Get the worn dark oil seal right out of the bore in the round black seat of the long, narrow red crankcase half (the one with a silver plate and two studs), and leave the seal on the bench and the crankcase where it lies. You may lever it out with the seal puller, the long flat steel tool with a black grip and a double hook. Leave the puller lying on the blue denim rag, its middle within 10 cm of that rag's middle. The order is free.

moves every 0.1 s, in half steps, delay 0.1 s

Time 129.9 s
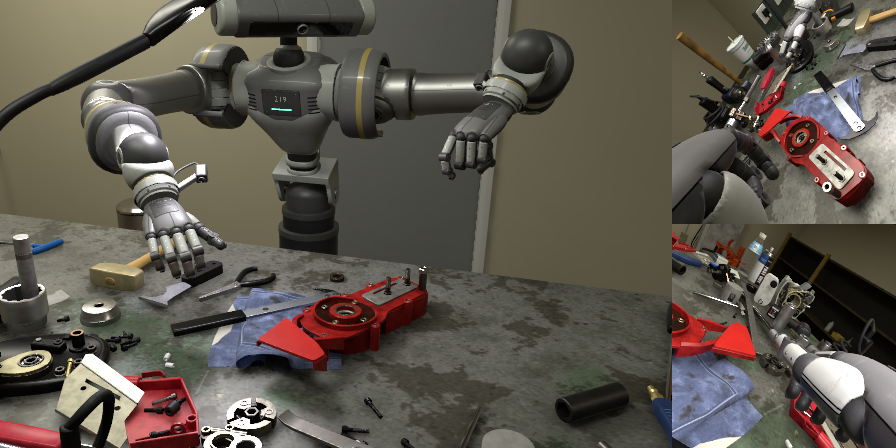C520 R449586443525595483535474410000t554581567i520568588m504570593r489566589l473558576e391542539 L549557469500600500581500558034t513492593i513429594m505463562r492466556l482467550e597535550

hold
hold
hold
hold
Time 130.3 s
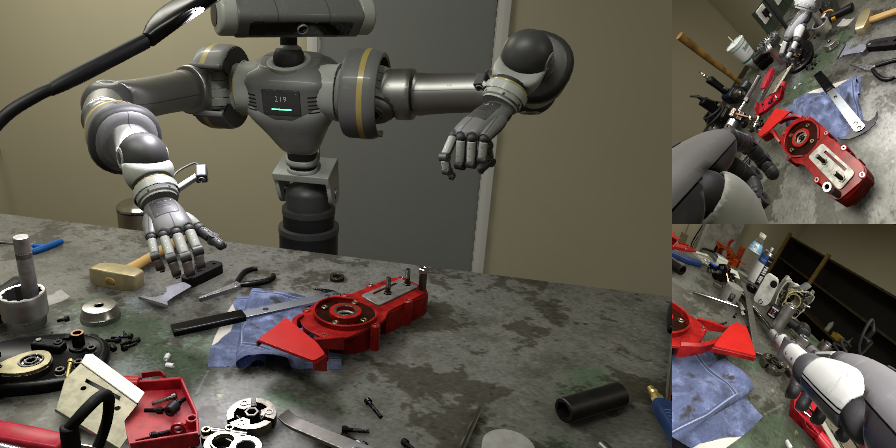C520 R449586443525595483535474410000t554581567i520568588m504570593r489566589l473558576e391542539 L549557469500600500581500558035t513493593i513429594m505463562r492466556l482467550e597535550

hold
hold
hold
hold
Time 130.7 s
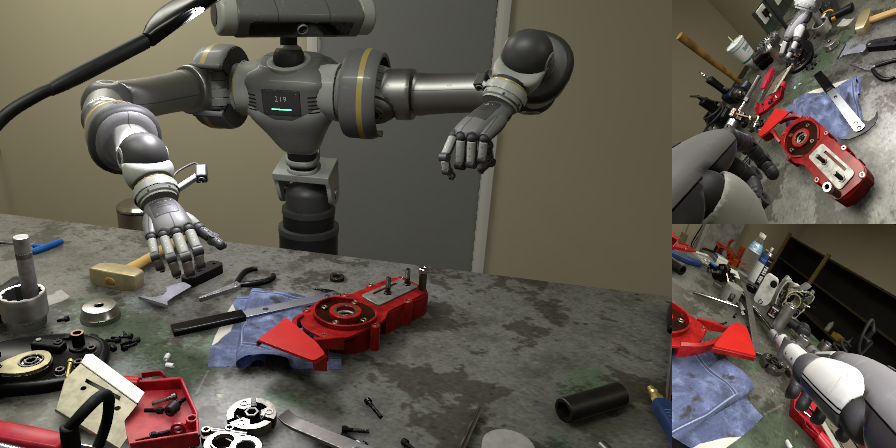C520 R449586443525595483535474410000t554581567i520568588m504570593r489566589l473558576e391542539 L549557469500600500581500558035t513493593i513429594m505463562r492466556l482467550e597535550

done
